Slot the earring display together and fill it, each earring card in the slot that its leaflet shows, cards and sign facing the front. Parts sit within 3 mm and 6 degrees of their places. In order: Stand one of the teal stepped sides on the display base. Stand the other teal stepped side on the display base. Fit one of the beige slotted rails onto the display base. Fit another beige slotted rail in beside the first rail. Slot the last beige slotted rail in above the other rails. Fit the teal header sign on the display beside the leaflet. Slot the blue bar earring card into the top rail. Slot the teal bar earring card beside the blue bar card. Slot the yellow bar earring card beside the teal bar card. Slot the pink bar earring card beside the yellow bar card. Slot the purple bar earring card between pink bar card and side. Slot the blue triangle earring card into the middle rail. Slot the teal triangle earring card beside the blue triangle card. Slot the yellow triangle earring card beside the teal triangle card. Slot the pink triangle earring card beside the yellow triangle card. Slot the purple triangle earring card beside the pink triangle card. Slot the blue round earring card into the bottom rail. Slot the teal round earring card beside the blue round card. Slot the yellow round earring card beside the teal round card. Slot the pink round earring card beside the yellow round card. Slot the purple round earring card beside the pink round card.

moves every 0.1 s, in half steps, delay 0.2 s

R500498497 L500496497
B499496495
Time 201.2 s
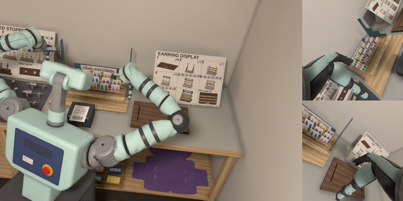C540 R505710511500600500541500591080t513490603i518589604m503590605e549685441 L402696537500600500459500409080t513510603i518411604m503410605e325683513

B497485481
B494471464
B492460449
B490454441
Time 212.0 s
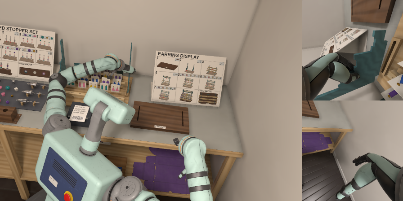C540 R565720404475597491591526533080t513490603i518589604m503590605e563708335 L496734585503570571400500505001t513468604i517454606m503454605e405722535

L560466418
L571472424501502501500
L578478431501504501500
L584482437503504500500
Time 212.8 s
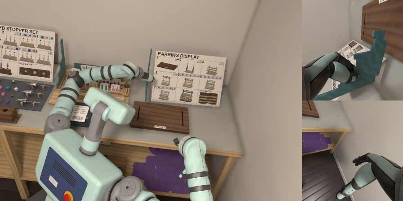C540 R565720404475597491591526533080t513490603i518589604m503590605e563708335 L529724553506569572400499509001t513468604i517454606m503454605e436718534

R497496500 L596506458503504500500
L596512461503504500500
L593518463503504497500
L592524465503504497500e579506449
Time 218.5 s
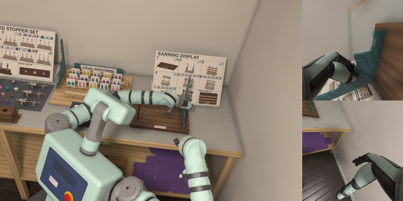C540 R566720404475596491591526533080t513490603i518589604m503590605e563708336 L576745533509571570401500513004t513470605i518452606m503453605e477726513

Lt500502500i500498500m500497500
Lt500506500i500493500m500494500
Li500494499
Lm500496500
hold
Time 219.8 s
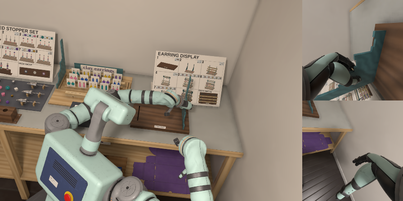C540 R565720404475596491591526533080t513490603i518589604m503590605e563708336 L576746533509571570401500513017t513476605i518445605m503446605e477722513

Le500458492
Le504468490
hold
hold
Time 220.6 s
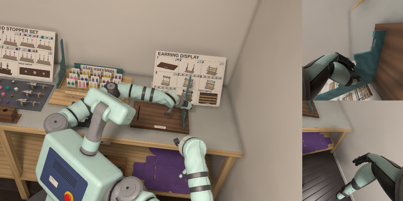C540 R566720404475596491591526533080t513490603i518589604m503590605e563708336 L576743531508571570401500511017t513476605i518445605m503446605e476712511

L496456459500494500500
L492458466500494500500
L484462476500496500500
L458462497
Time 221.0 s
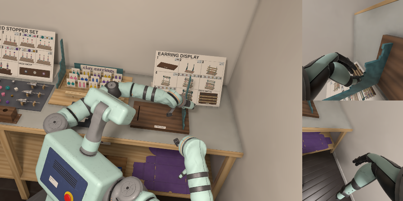C540 R566720404475596491591526533080t513490603i518589604m503590605e563708336 L576736523505571570400500507017t513476605i518445605m503446605e478707507

L429460517500498500500e446470542
L409466531e428468552
L400472535497500500500
L398480537496500501500
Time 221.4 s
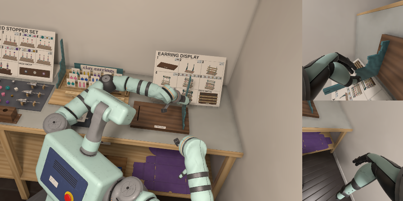C540 R565720404475596491591526533080t513490603i518589604m503590605e563708336 L563728526504571571400500506017t513476605i518445605m503446605e466700515

L398484537496498501500
L397486535496498501500
L395488537
L395490537497500503500
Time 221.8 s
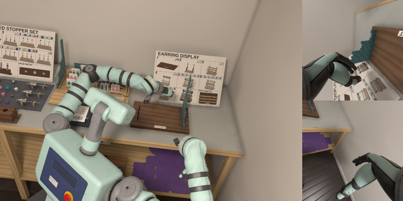C540 R566720404475596491591526533080t513490603i518589604m503590605e563708336 L541725533505572569400501506017t513476605i518445605m503446605e445697526

L395492537494500503500e400498515
L395494537e401502508
L395494537496498501500
L395496537
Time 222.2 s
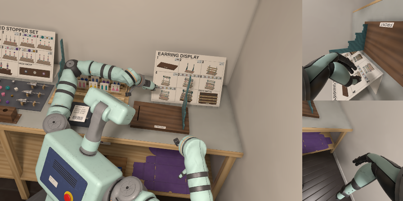C540 R565720404475596491591526533080t513490603i518589604m503590605e563708336 L518724541505574568400500506017t513476605i518445605m503446605e422697530

L397496535
L395496537497498503500
L395498537496498501500
L397498535496500501500
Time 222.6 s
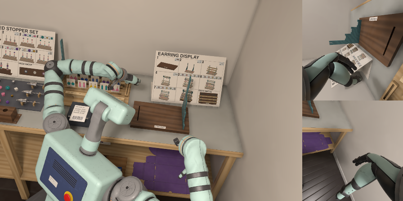C540 R565720404475596491591526533080t513490603i518589604m503590605e563708336 L495723549504575566400500506017t513476605i518445605m503446605e399701527

L397498535
L395498537496498501500
L397500535
L398500534
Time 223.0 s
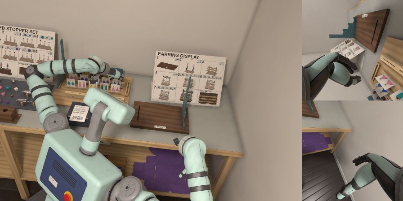C540 R565720404475596491591526533080t513490603i518589604m503590605e563708336 L473724556504576564400500506017t513476605i518445605m503446605e378705518

L400500535499500501500
L398502537496500501500e452520455
L397502535e459524459
L398502534e468520462
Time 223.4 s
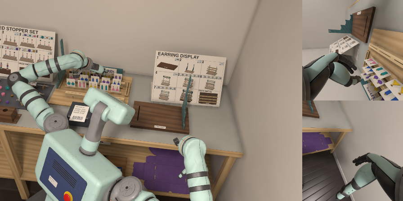C540 R565720404475596491591526533080t513490603i518589604m503590605e563708336 L450724564504578563400500506017t513476605i518445605m503446605e365709506

L400504532499498501500e475514466
L401504534496498501500e479516473
L401504534e484516479
L398506534e487514482
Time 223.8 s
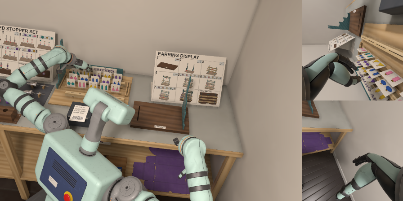C540 R565720404475597491591526533080t513490603i518589604m503590605e563708336 L428726572504579561400500506017t513476605i518445605m503446605e358714497

L398508534499498501500e492512489
L402508532e496508496
L407510531499500501500e500506503
L424510525e503504506
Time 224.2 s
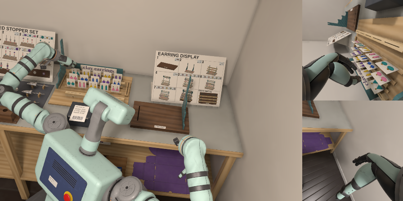C540 R565720404475597491591526533080t513490603i518589604m503590605e563708336 L406728579503580560400500505017t513476605i518445605m503446605e355717494

L443508517e503502506
L470504507
hold
L499496499
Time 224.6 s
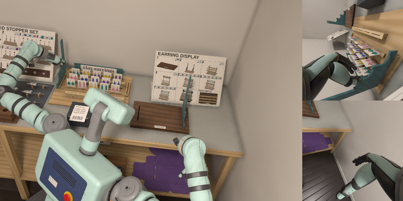C540 R565720405475597491591526533080t513490603i518589604m503590605e563708336 L393731584504580560400500506017t513476605i518445605m503446605e355718494

hold
L501496499
hold
hold
L503496497
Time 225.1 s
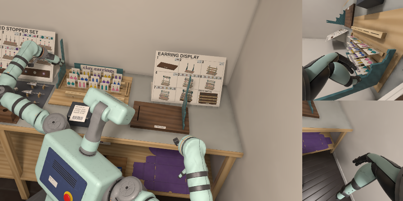C540 R565720405475597491591526533080t513490603i518589604m503590605e563708336 L393731584503580560400500506017t513476605i518445605m503446605e355718494

hold
hold
L500496497
hold
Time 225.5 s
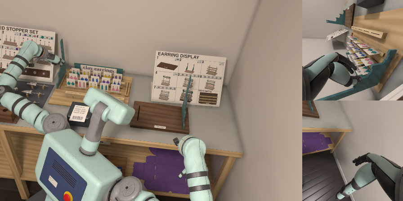C540 R565720405475597491591526533080t513490603i518589604m503590605e563708336 L393731584503580560400500506017t513476605i518445605m503446605e355718494

hold
L500508506
L503522514
L503528520
L500530523
L500530523
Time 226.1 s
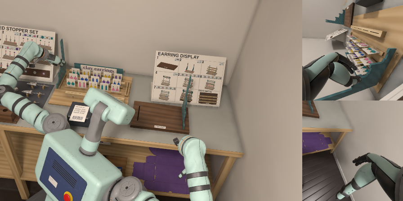C540 R565720404475597491591526533080t513490603i518589604m503590605e563708336 L394734586503580560400500506017t513476605i518445605m503446605e356718496

L501528521
L501524518
L500520514
L500510508
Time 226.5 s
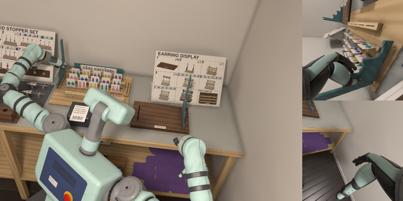C540 R565720405475597491591526533080t513490603i518589604m503590605e563708336 L394742592503580560400500506017t513476605i518445605m503446605e358718499

hold
L500496497
hold
Lt499497500i500502500m500503500
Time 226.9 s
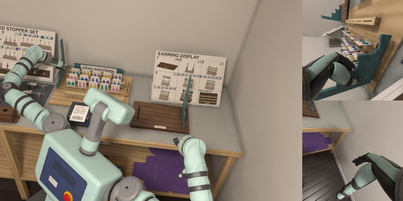C540 R565720405475597491591526533080t513490603i518589604m503590605e563708336 L394744593503580560400500506017t513476605i518445605m503446605e358718500

Lt499494500i500504500m500505500
Li500504500
Lt500495500i500504500m500505500
Lt500495500i500504500m500505500
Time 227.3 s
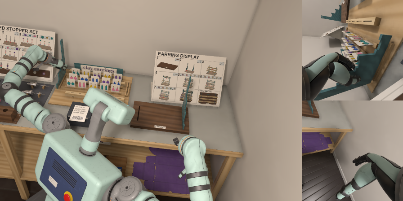C540 R565720405475597491591526533080t513490603i518589604m503590605e563708336 L394744593503580560400500506011t512472605i518448605m503449605e358718500

Lt500495500i500505500m500505500
Lt500500499i500505500m501500500
Lt500500499i500505500
Lt501493498i500502499m500503499
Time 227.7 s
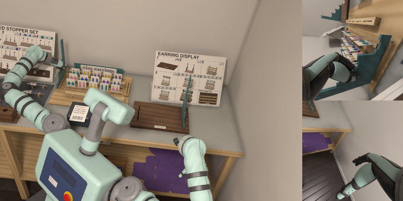C540 R565720405475597491591526533080t513490603i518589604m503590605e563708336 L394744593503580560400500506003t512469605i518452605m503453606e358718500

Lt501486496i499504497m500505498
Lt502481494i499508496m500506498
Li499509496m500506497
R500498497500502500500 Lt502484494m500507497
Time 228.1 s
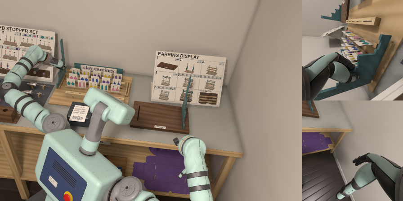C540 R565720405475597491591526533080t513490603i518589604m503590605e563708336 L394744593503580560400500506001t512467605i518453605m503453606e358718500

hold
R500498497500500500500
hold
hold
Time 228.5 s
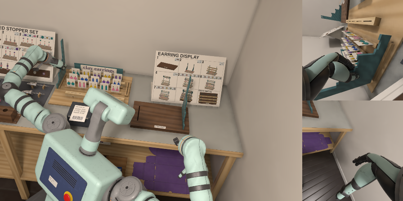C540 R565720405475597491591526532080t513490603i518589604m503590605e563708336 L394744593503580560400500506001t513467605i517453605m502453606e358718500

Lt503485494
hold
Lt504485494
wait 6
L500480497
L500464497
L500458497
L500458497
L500470497
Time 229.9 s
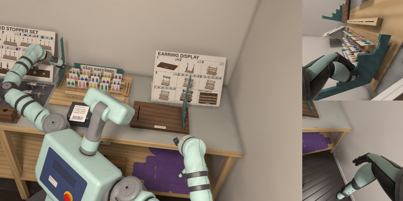C540 R565720405475597491591526532080t513490603i518589604m503590605e563708336 L394740593503580560400500506001t513467605i517453605m503454606e359717501

Lt501485494
Lt500485494
hold
L500492494t499484493
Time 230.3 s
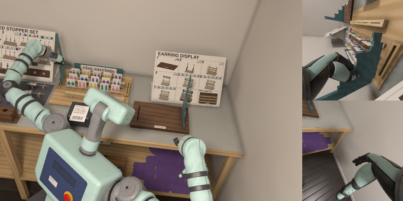C540 R565720405475597491591526532080t513490603i518589604m503590605e563708336 L394735593503580560400500506001t514467605i517453605m503455605e360716501

L504476482i500507497
L511456469
L526436455
L540428444501502501500e493498490
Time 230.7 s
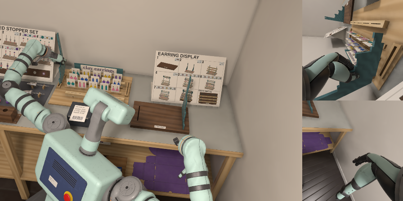C540 R565720405475597491591526532080t513490603i518589604m503590605e563708336 L395732591503580560400500505001t513466604i517452605m503454605e358716499

L555432439501504501500e497498494
L569442442501504501500e501490499
L582458449501504501500e508490511
L592468454501506501500
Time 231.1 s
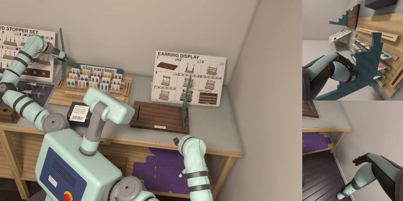C540 R565720404475597491591526532080t513490603i518589604m503590605e563708336 L405718579503579561400498507000t513466604i518452605m503454606e357715497

L596480458501506501500
L599488463501504501500
L602496466501504501500
L600504468501506501500
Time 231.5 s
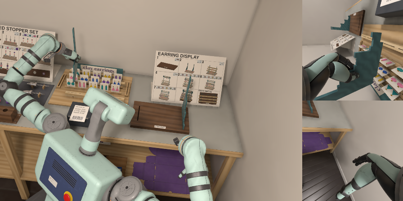C540 R565720404475596491591526532080t513490603i518589604m503590605e563708336 L425713570503578562401496509000t513466604i518451605m503454606e360712501

L600510471503506500500
L600514473504504501500
L600518473503504503500
L599522475501506501500
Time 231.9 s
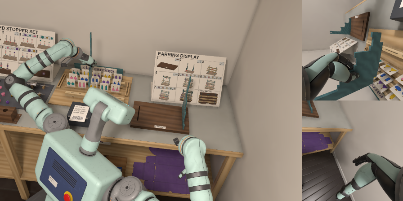C540 R565720404475597491591526532080t513490603i518589604m503590605e563708336 L448715564503577563401494512000t514466604i518451605m503454606e368708509

L599524475503506500500
L596526475503504500500
L596528475501504501500e572488544
L595532473503504503500
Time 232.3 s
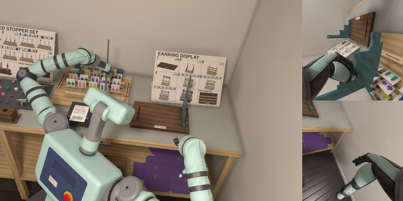C540 R565720404475597491591526532080t513490603i518589604m503590605e563708336 L470721559504576564402492516000t514466604i518451605m503454606e381705520

L595532470504504501500
L593534469503504500500
L591536466501504501500
L585536461503504503500e589496521
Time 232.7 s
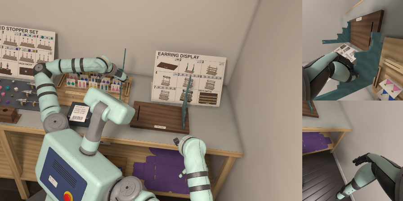C540 R565720404475597491591526532080t513490603i518589604m503590605e563708336 L492728553504576565402490518000t514466604i518451605m502454606e398703528

L572532456
L558526456503502500500
L538518459501502499500
R496496499 L523512466
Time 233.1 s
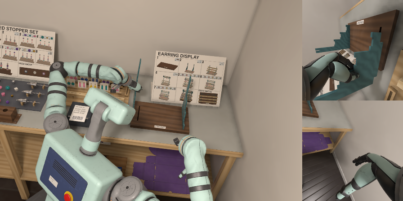C540 R566720404475597491591526532080t513490603i518589604m503590605e563708336 L511737544504575566403487520000t514466604i518451605m502454606e415703532

L509504480
hold
hold
hold
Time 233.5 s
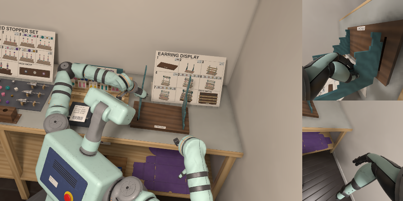C540 R565720404475597491591526532080t513490603i518589604m503590605e563708336 L515739539505575567403488520000t514466604i518451605m502454606e419703532

hold
hold
L494498500
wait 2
L499496499
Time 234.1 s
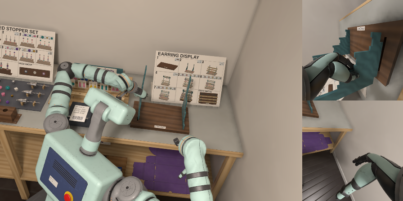C540 R565720404475596491591526532080t513490603i518589604m503590605e563708336 L514739540505575566403488520000t514466604i518451605m502454606e418703532

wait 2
L496500499501504496500
L496502499503508492500
L494502500501506493500
L494502500501504496500
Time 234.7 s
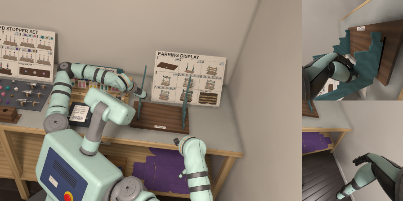C540 R565720404475596491591526532080t513490603i518589604m503590605e563708336 L514740539508574567403490522000t514466604i518451605m502454606e416704532

hold
L499500499
L499500499
L497500497
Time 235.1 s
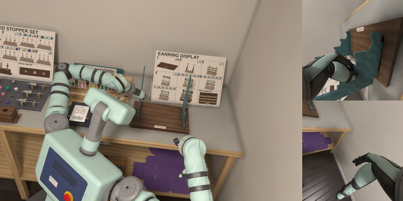C540 R565720404475596491591526532080t513490603i518589604m503590605e563708336 L514741540512573567403492525000t514466604i518451605m502454606e415705532

L500500494
L500498492
L500498492
L499498493
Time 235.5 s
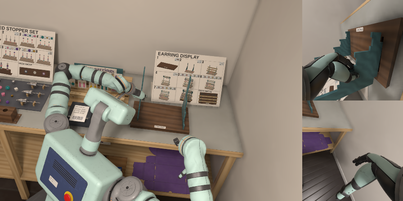C540 R565720404475596491591526532080t513490603i518589604m503590605e563708336 L514741539512573567403492525000t514466604i518451605m502454606e416705533

L493498493
L490496493
L492496491
L496498493
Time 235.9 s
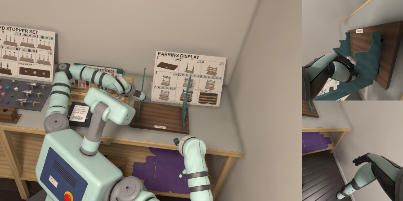C540 R565720404475596491591526532080t513490603i518589604m503590605e563708336 L514742537511573567403492525000t514466604i518451605m502454606e415705532

L500498494
L501498496
L500498497
hold
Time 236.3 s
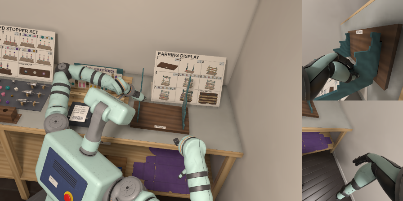C540 R565720404475596491591526532080t513490603i518589604m503590605e563708336 L514742536512573567403492525000t514466604i518451605m502454606e415705532

hold
L499498496499502499500
L497498494
L497500497496500499500
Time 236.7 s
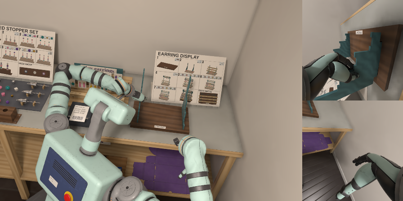C540 R565720404475596491591526532080t513490603i518589604m503590605e563708336 L514742536512573567404493525000t514466604i518451605m502454606e415705533

L497500503493500501500
L499502507493500501500
L499506507492500500500
L499506504
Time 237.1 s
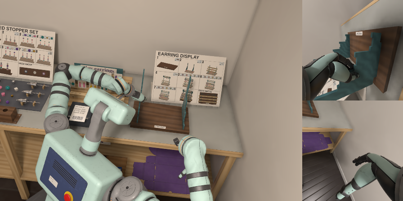C540 R565720404475596491591526532080t513490603i518589604m503590605e563708336 L514743536512576564404493526000t514466604i518451605m502454606e415706533

L499504501
L499504499500492497500
L499504499500484494500
L499502499501488496500
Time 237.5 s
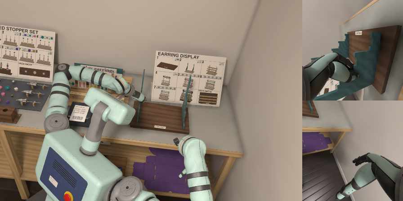C540 R565720404475596491591526532080t513490603i518589604m503590605e563708336 L514745537511578562403495524001t513466604i518451605m502454606e415707533

L500498497
L499496499500498500500
hold
hold
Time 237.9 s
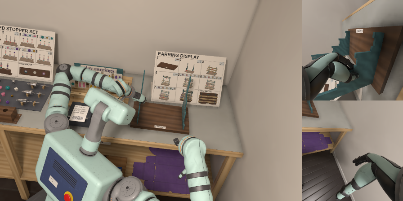C540 R565720404475596491591526532080t513490603i518589604m503590605e563708336 L514746537509577563402496518001t513466604i518452605m502453606e416707533

hold
L496496499
hold
L497498500
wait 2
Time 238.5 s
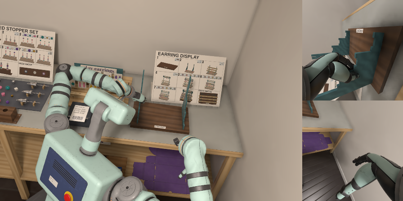C540 R565720404475596491591526532080t513490603i518589604m503590605e563708336 L514746537509577563402497518001t513466604i518452605m502453606e416707533

Lt501489496i500506498m501505498
Lt500496498i500502499m500502499
Lt500501500i500499500m500499500
Lt500501500i500499500
Lt500501500i500498500m500498500
Lt500502500i500497500m500497500
Lt500506500i500494500m500493500
Lt500507500m500494499
Li500498500m501496499
